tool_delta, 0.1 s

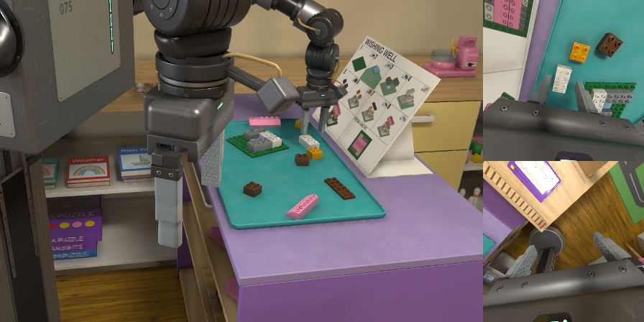R -34 287 478, 0 100 0, -26 0 -96, 110. L 231 593 1408, -1 100 0, -92 -1 -39, 46. Base. Camera 1437, 2 45 89, 100 -5 0

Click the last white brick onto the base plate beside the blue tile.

R500499500 L499499510501500500500 B500500500
